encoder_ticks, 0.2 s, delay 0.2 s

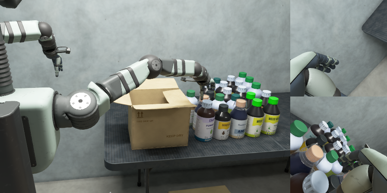R joints 125 48 -51 43 -28 -12 13, 472 -790 279, 19 -20 -96, 68 -68 27, 81, tips 13 -8 104, 18 86 105, 3 87 105, -10 86 102. L joints 137 -9 62 67 66 -20 -12, 559 -57 387, 0 0 -100, -100 0 0, 81, tips 13 10 103, 18 -89 104, 3 -89 105, -11 -90 102. Torso joints 714. Camera -624 -305 729, 91 -14 -38, -15 -99 1
3474,2597,1466,2533,1735,1913,2200,81,13,-8,104,18,86,105,3,87,105,-10,86,102,3602,1943,2759,2812,2802,1823,1915,81,13,10,103,18,-89,104,3,-89,105,-11,-90,102,714

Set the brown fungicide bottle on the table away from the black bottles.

3361,2625,1553,2465,1787,1924,2233,72,13,-4,104,18,83,105,3,83,105,-10,83,102,3603,1943,2759,2813,2802,1824,1915,81,13,10,103,18,-89,104,3,-89,105,-11,-90,102,714
